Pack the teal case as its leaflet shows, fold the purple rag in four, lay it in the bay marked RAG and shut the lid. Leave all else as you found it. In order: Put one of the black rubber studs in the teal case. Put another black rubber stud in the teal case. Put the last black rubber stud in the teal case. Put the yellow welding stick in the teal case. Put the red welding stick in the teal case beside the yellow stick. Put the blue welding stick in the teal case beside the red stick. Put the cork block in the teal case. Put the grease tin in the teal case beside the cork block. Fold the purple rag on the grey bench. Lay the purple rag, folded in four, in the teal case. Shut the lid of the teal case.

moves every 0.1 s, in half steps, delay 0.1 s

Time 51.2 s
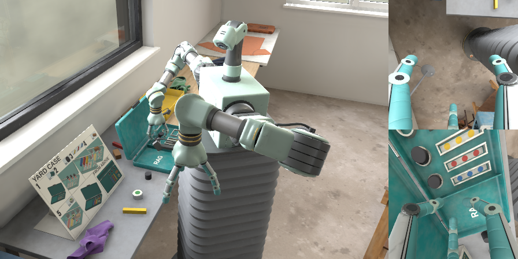C531 R454753632502600499531498405042t500471646i525514647m475515647e485652679 L498664438500600500473500596142t500582647i571459647m429459647e560611405

R486494333494508497500
R486492333495508495500e362546417
R486492335495510495500e364546404
R485498339494510497500e372546393
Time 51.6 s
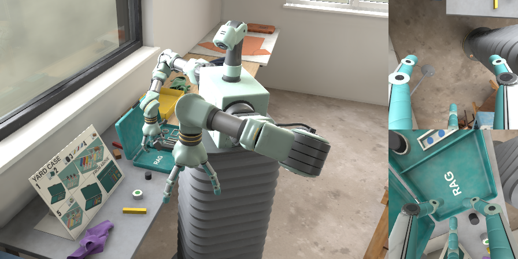C531 R451753608504600496527495404042t500471646i525514647m475515647e469658671 L498664438500600500473500596142t500582647i571459647m429459647e560612405

R487508350496508497500e387550389
R492522383496506497500e419548407
R497532422e449542432
R501528462e476528463
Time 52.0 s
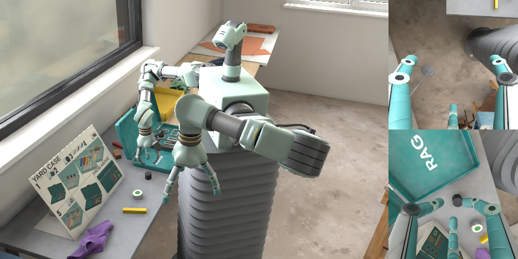C531 R449754585506600495523493403042t500471646i525514647m475515647e449666654 L498665438500600500473500596142t500582647i571459647m429459647e560612405

hold
hold
hold
hold
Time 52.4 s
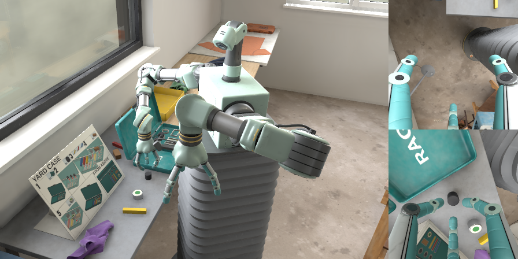C531 R449757582506600494523493403042t500471646i525514647m475515647e446670649 L498664438500600500473500596142t500582647i571459647m429459647e560612405

hold
R502510500
R502524498
R502540498
R503546496
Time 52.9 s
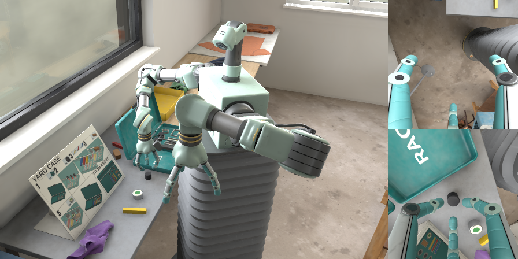C531 R449759582506600494523493403042t500471646i525514647m475515647e446671649 L498664438500600500473500596142t500582647i571459647m429459647e560612405

R505546497
R504540499
R504526501
R502512500
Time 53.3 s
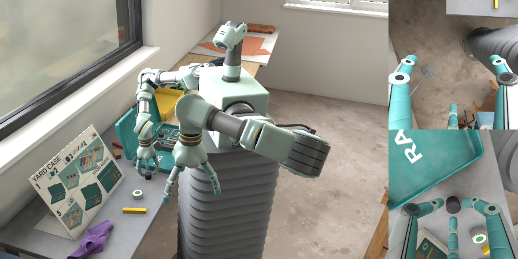C531 R449767581506600494523493403042t500471646i525514647m475515647e447676647 L498664438500600500473500596142t500582647i571459647m429459647e560612405

hold
hold
hold
Rt500504500i496498500m504498500
Rm504497500
